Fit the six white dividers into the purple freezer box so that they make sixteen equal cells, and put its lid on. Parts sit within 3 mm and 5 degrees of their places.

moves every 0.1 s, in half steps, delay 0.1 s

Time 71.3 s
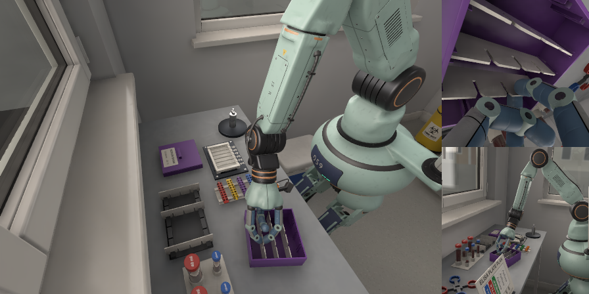C544 R526637305500581442504442419014t500528601i507503646m492504647e550503355

hold
R500500500
hold
Ri508505500m494504500
Ri509505499m491505499
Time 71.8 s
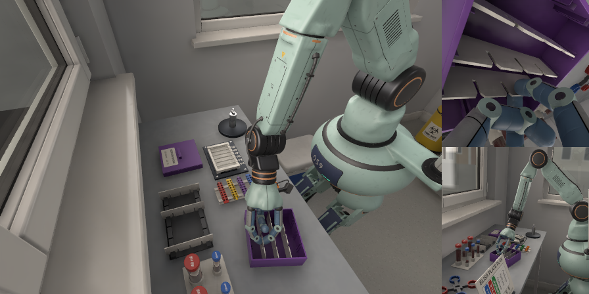C544 R526638305500581442504442419014t500528601i507504647m492504647e549504355

Ri509505499
Rt500500501i505503500m495503500
Rt500500502i501501501m500501501
Ri498499501m502500501
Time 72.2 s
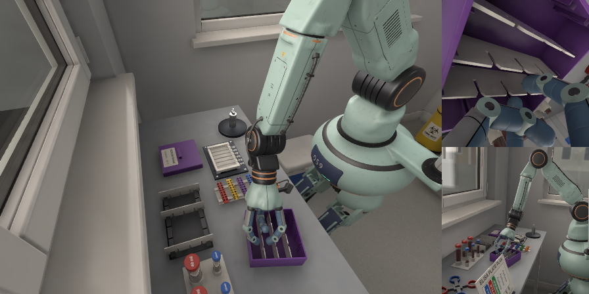C544 R526638305500581442504442419026t500528601i515508645m485508646e549504355

hold
hold
hold
hold
R500478500
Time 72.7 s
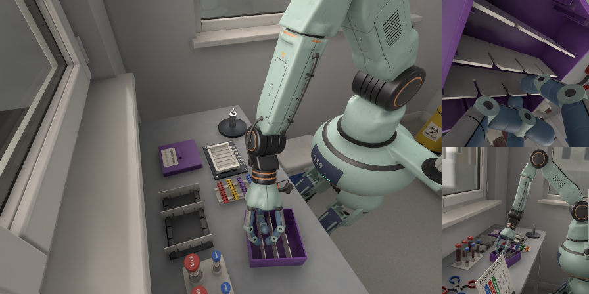C544 R526638305500581442504442419024t500528603i513508646m486508647e549504355

R500456500500502500500
R496452502497514499500
R489458501493528499500
R476472501491534500500
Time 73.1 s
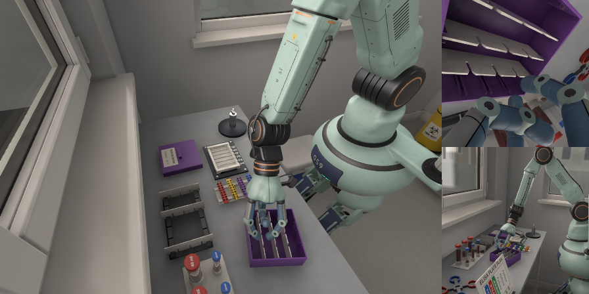C544 R525629305496580441498440420024t500528603i513508646m486508647e555499358

R463484502490534503500
R457492503492534502500
R454498502494536501500
R454500502495536503500
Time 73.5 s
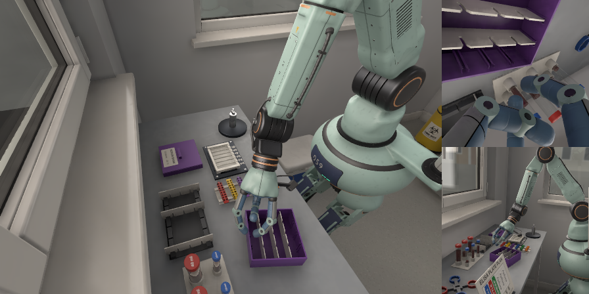C544 R516626306479576439478435427024t500528603i513508646m486508647e557497359

R457500503495534503500
R457500503496534502500
R454500502499536503500
R453500500500536500500
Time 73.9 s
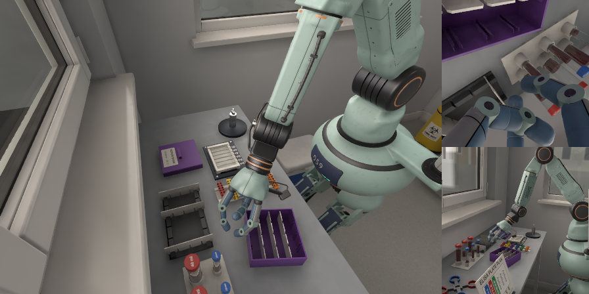C544 R506626307463574444460433438024t500528603i513508646m486508647e556498358

R457500499502534499500
R456500497504536498500
R455500495503536496500
R456498492503536496500
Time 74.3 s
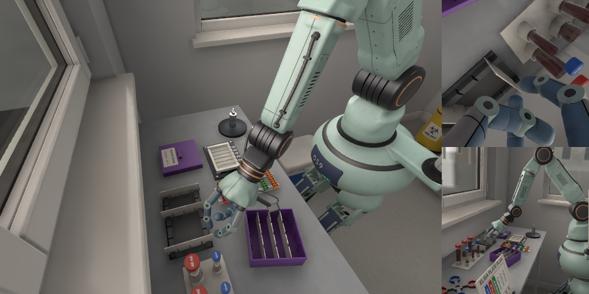C544 R495626306450575457444434449024t500528603i513508646m486508647e556499354

R455498491503536496500
R459500489504534494500
R463504487503534492500
R472514489501530493500
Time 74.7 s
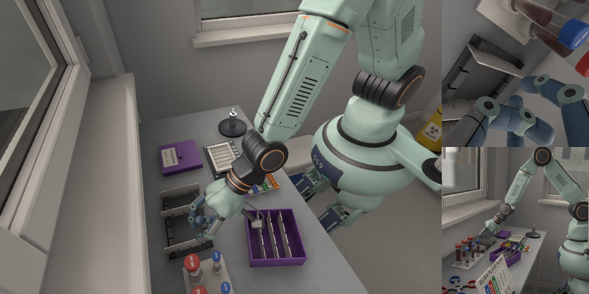C544 R486626305445579473430438465024t500528603i513508646m486508647e556501350

R483526493502524495500
R492520497501516497500
hold
hold
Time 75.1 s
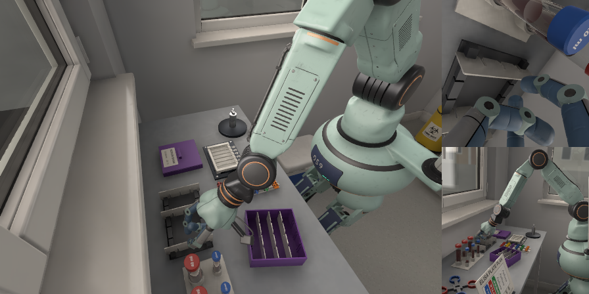C544 R483630304444581482423441475024t500528603i513508646m486508647e553506345

hold
hold
R488510497
R476522496
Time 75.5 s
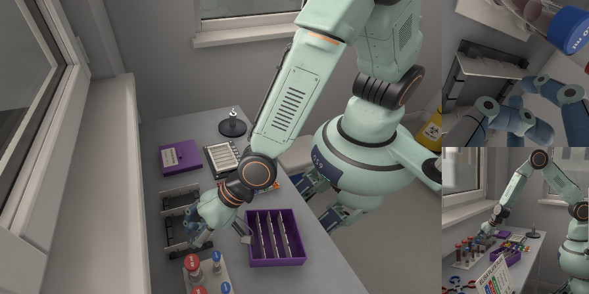C544 R482630304444581482423441475024t500528603i513508646m486508647e553505345

R474528497
R478528495
R488524497
R495520498
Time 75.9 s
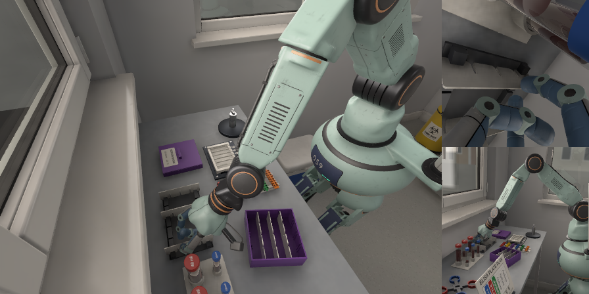C544 R477636303444581482423441475024t500528603i513508646m486508647e549511343

R497512499
hold
hold
Ri494496500m507496500
hold
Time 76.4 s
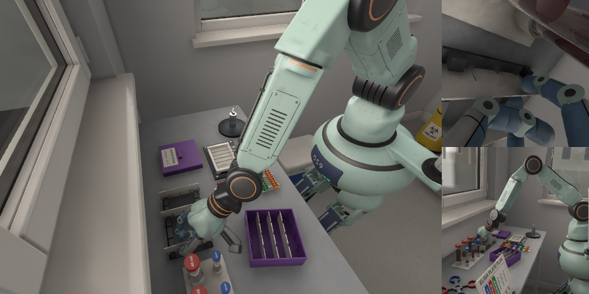C544 R477638303444581482423441475024t500528603i513508646m486508647e547513342

hold
Ri497499500
Ri498500500
Ri496499500m502498499
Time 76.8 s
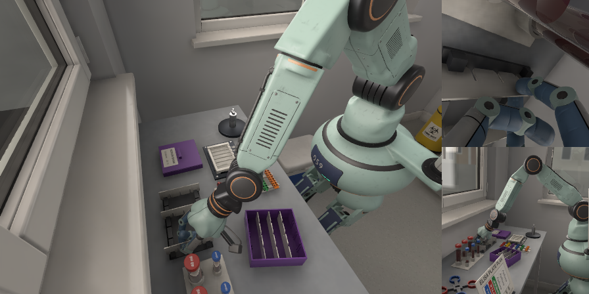C544 R477638303444581482423441475015t500528603i509504647m492505647e547513342

Rt500500499i495499499m503498498
Rt500500498i494499498m504497498
Ri495499497m505498497
Ri495500496
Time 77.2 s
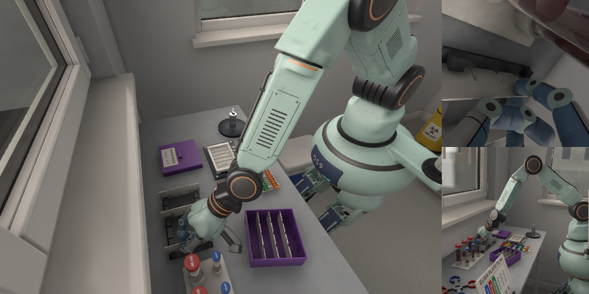C544 R477638303444581482423441475014t500528602i507504647m492504647e547513343

Rm507499496
hold
R500496500
R500474500
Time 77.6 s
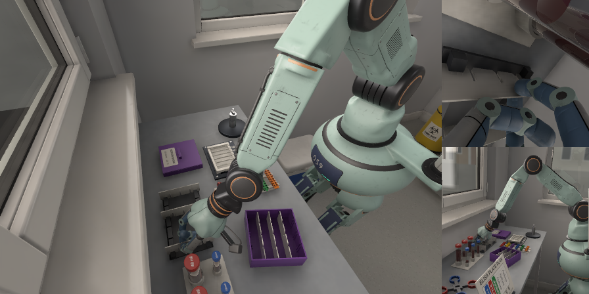C544 R477638303444581482423441475014t500528601i507504646m493503646e547513342

R500450500
R503428501500502504500
R509418500499504507500
R533420504496506511500
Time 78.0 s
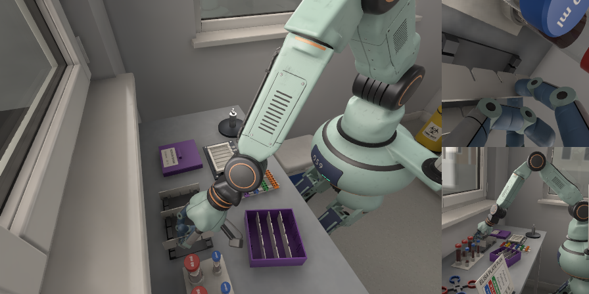C544 R477631303444581482423441476014t500528601i507504646m493503646e552507345

R559430507495510513500
R581458512497510512500
R595484512498510510500
R597498513499510507500
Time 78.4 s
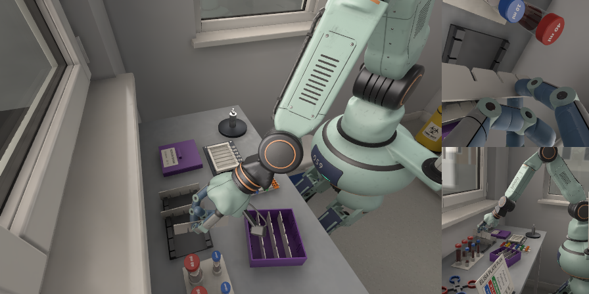C544 R486614304436575483427434482014t500528601i507504646m493504646e564495349

R600500513499510503500
R600500513501510497500
R602500513503510492500
R600502513503512488500
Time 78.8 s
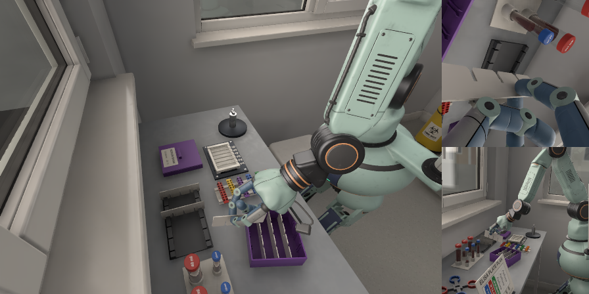C544 R511613308432572488429431488014t500528601i507504646m493504646e574490349

R597502513503510483500
R596500511502510481500
R588500511501510479500
R562510508502506481500
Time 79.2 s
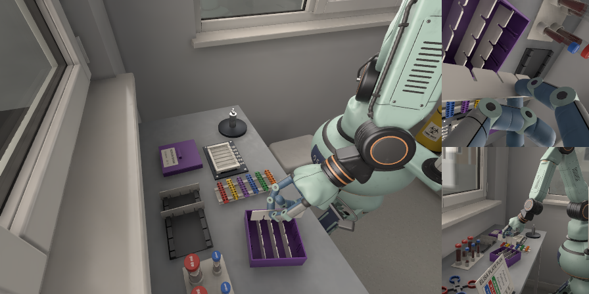C544 R533613311439579494421439493014t500528601i507504646m493503646e583486352

R537518502502504486500
R515514499
hold
hold
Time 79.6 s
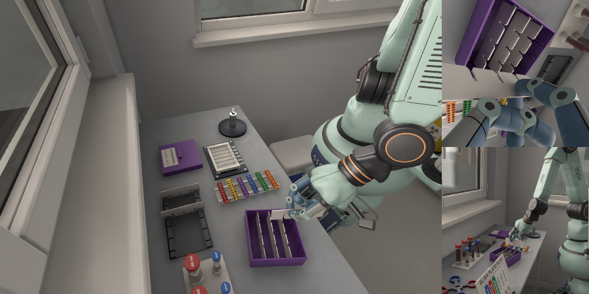C544 R543615312447585497416447495014t500528601i507504646m493504646e586485352

hold
R486514507
R469528513500498500500
R457536517502498499500
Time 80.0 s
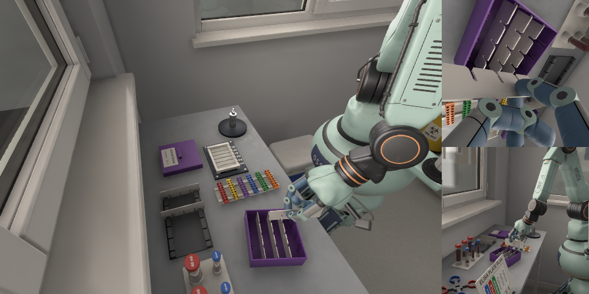C544 R541618313447585497415447495014t500528601i507504646m493504646e585485351

R456536519502498499500
R465530515
R472522511501498502500
R483512506
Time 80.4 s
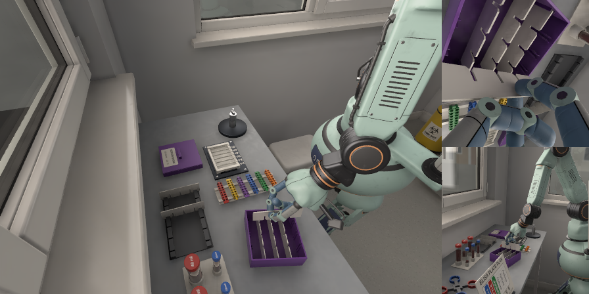C544 R532625317447585497415447493014t500528601i507504646m493504646e577490347

R495504503
hold
hold
R499506498
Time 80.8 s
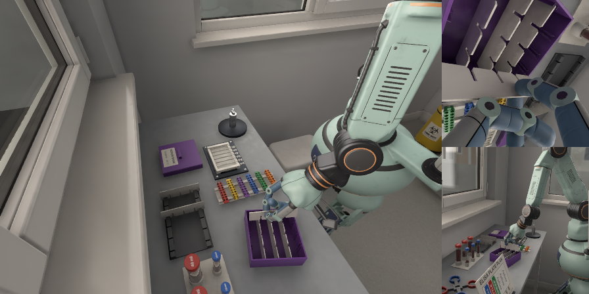C544 R530626317447585497416447493014t500528601i507504646m493504646e575491346

R496512497499498503500
R495510498500498504500
R497506499498500505500
R502506499499500507500
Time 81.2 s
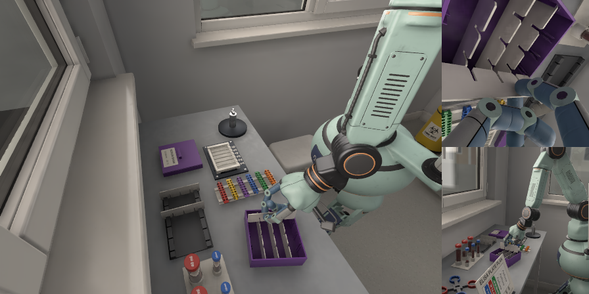C544 R529628317445583497417445492014t500528601i507504646m493503646e574492344

R504508500500500509500
R503514501499500507500
R503518501
R500522500
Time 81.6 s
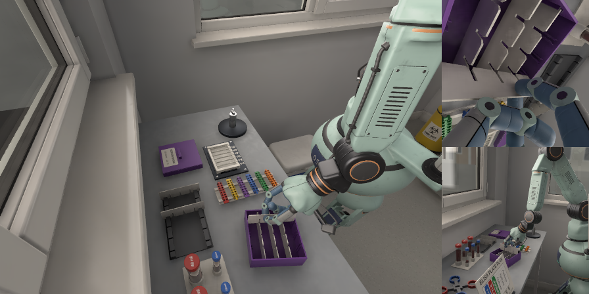C544 R530630317441581496420441493014t500528601i507504646m493503646e573495341

R500528500
R500528500
R503526501
R501522502
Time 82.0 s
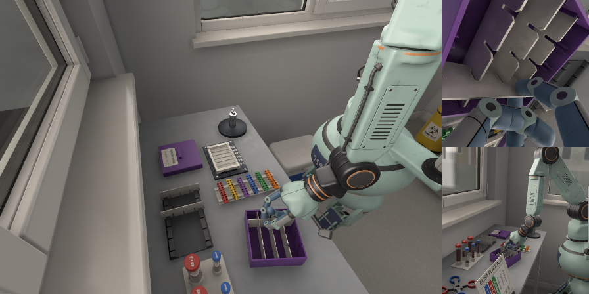C544 R530636317440580496420440493014t500528601i507504646m493503646e570499336

R500514500
R500508500
hold
hold
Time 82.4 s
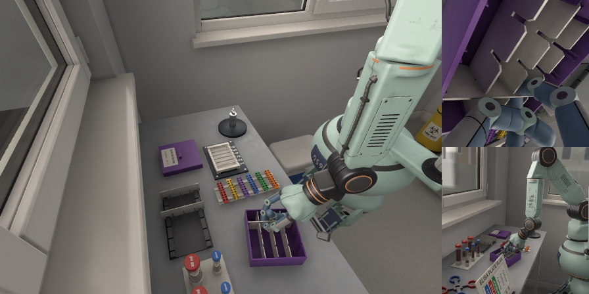C544 R530639317441580496420440493014t500528601i507504646m493503646e568502333

hold
Rt500500502i509505500m491505500
hold
Ri509505499m491505499
Rt500500499i505503500m491505500
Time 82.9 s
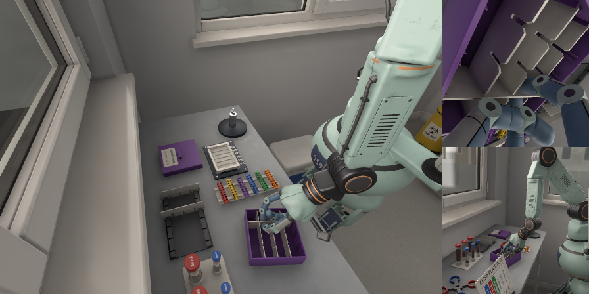C544 R530639317440580496420440493023t500528603i514508646m487507645e568502333

Rt500500498i500500501
Ri498499501m498501502
Rm504497502
Rt500500501m508494501
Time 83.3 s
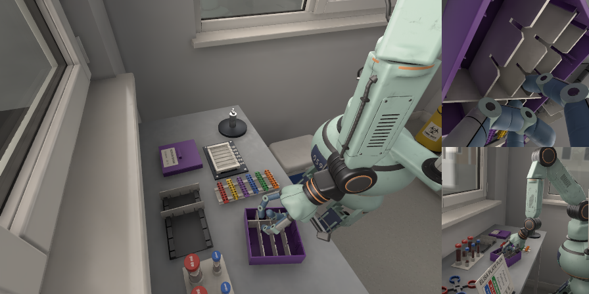C544 R530639317440580496420440493029t500528601i516509646m481511645e568502333

Rm508495500
Rm503498499
Rt500500501m500501500
Rm498502500
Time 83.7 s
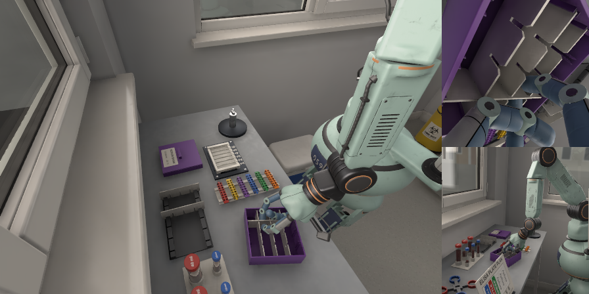C544 R530639317440580496420440493023t500528602i514508646m488506647e568502333

R500496500
R500472500m499501500
R494450501501498502500i499500501
R469446509500494509500
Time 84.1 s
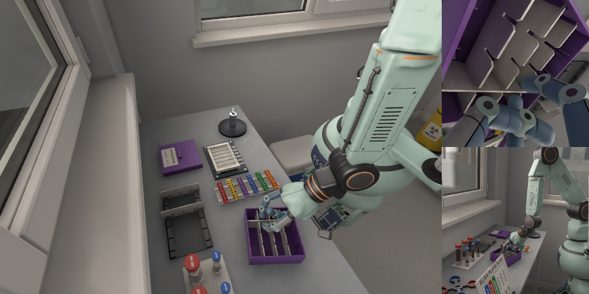C544 R530635317440580496420440492024t500529602i514508646m487508647e569500335

R438454515499492516500
R414474520497490517500
R401492521497488512500
R398500523497490508500
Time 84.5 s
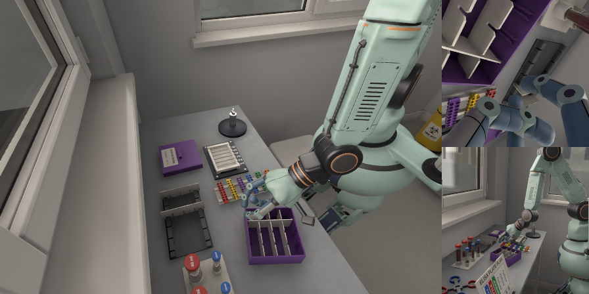C544 R518626319434574491427433489024t500528603i513508647m487508647e568495344

R394500525499490503500
R398500523501488497500
R396500524501488493500
R398500523503490488500
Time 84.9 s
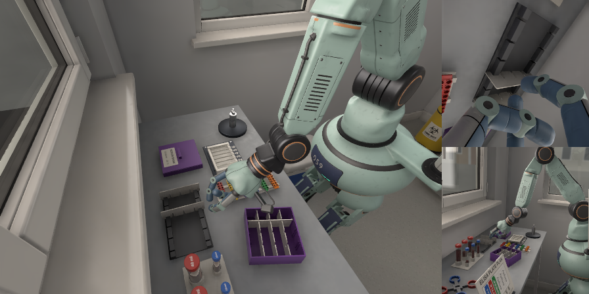C544 R492626325434573484429432482024t500529602i513508647m487508647e558498352

R406502521504490485500
R436514515503492488500
R467526510502496490500
R488518503502498495500
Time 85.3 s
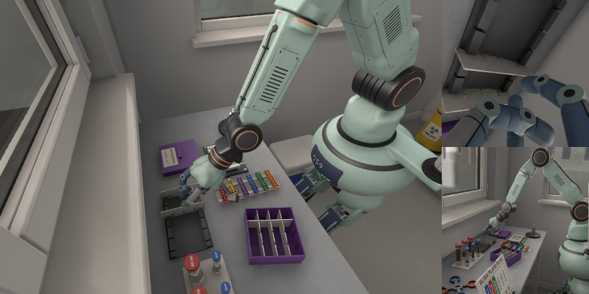C544 R475629329443580482424440476024t500528603i513508647m487508647e551502358

hold
R500500500
hold
R497504499
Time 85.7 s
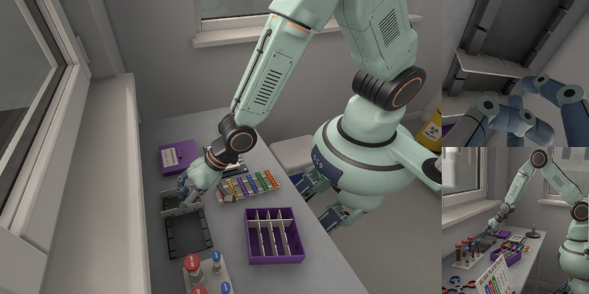C544 R474631329444581482423441475024t500528603i513508647m487508647e549504358

R487516491
R475528485498502501500
R477532489
R488530495
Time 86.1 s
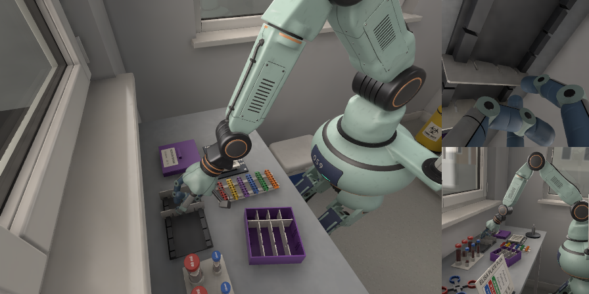C544 R471635327444581482423441476024t500529602i513508647m487508647e546507356

R497518499
R500506500
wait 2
Ri494496500m506496500
hold
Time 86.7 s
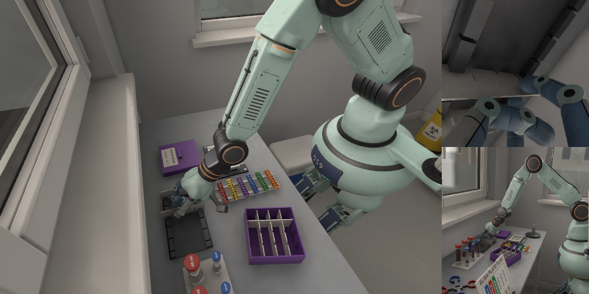C544 R470638327444581482423441476024t500528603i513508647m487508647e543511355

Rm506497500
hold
hold
Ri497499499m502499499
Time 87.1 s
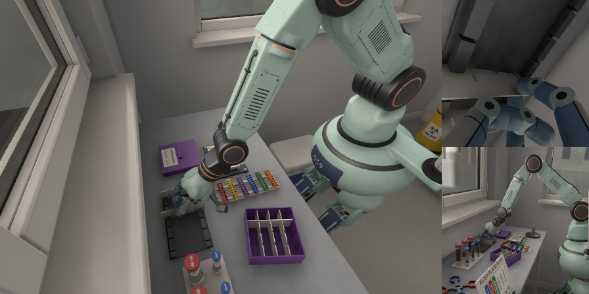C544 R470638327444581482423441476016t500528603i508505647m492504647e543511355

Ri496499498m503499499
Ri495498497m504499498
Ri494499497m505499498
Ri494499497
Rt500500498m506499497
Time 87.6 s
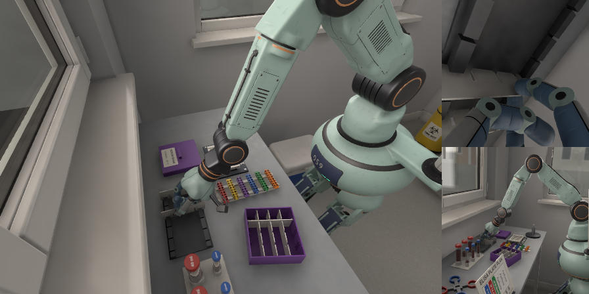C544 R470638327444581482423441476014t500528603i507504646m493504647e543511355

hold
R500496500
R500476500
R502450499
R504430498499502503500
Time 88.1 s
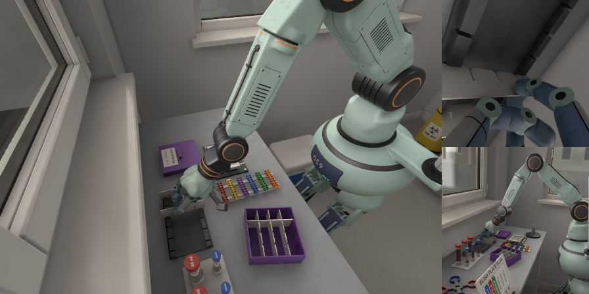C544 R470634326444581482423441476014t500528601i507504646m493503646e544509356

R507418496499504507500
R530422488496506511500
R556436482495506513500
R576458474496508515500
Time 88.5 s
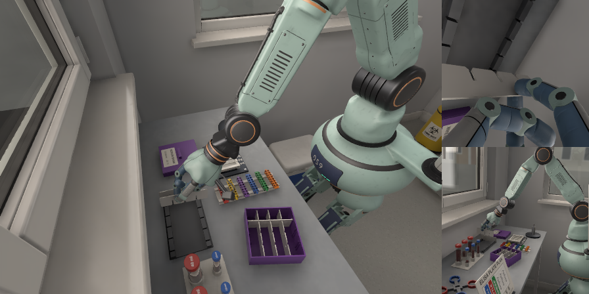C544 R474617325438577482426436480014t500528601i507504646m493504646e555499358

R590484470497508512500
R595498467498508510500
R593500468498510505500
R592500466498508501500
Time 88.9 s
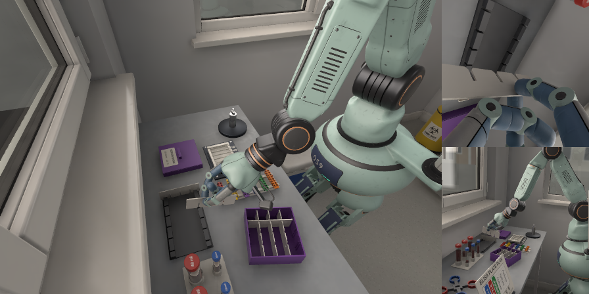C544 R491614319431571485431429485014t500528601i507504646m493504646e566492355

R597502466501508497500
R595500467502508495500
R591498467502508490500
R591500467502508486500
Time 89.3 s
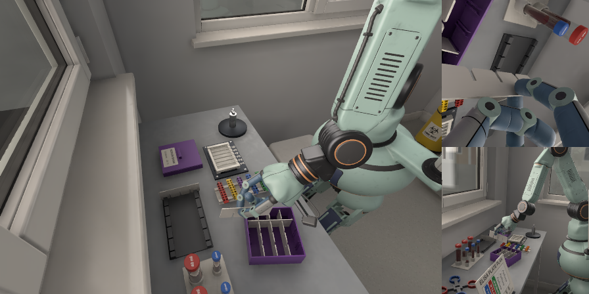C544 R515613312431572490429431490014t500528601i507504646m493503646e575489350

R592500466502508481500
R588500466501508479500
R579500470501508479500
R557508476501506484500
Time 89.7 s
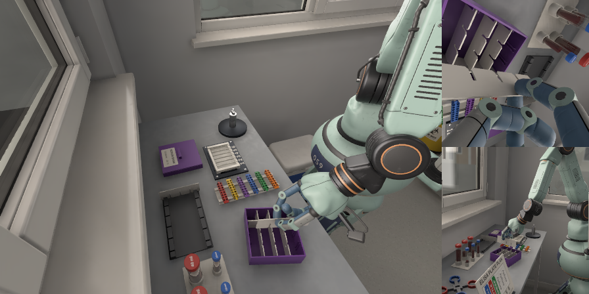C544 R536614305441581496420441494014t500528601i507504646m493503646e583487349

R532516484501504488500
R513514494
hold
R500500500499500498500
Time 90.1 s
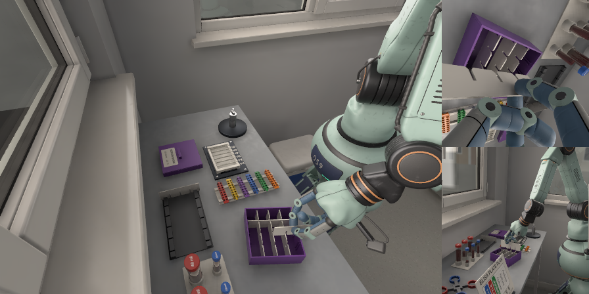C544 R542616303447584498416446495014t500528601i507504646m493503646e585487346

hold
hold
R484514499
R468526498
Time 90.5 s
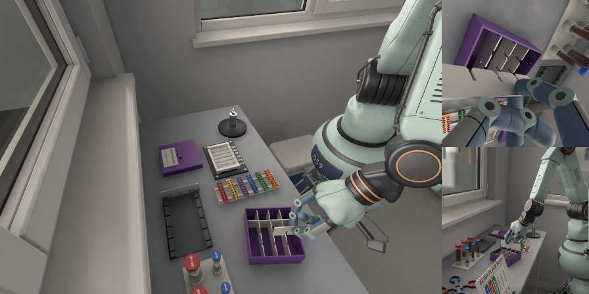C544 R542616303447585497415447496014t500528601i507504646m493503646e585487347

R459532498500502500500
R459532498
R466528499
R473522500499500498500
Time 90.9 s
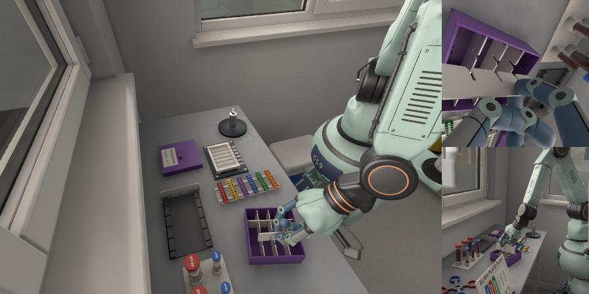C544 R534622302447585498415447496014t500528601i507504646m493503646e579492341

R484512499
hold
hold
hold
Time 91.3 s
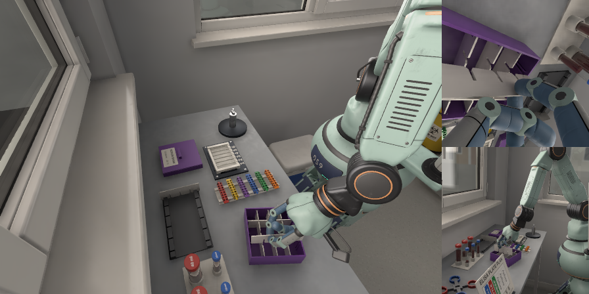C544 R531626302448585498415448497014t500528601i507504646m493503646e576494340

hold
R498506501501502502500
R498510501
R500510500502500504500
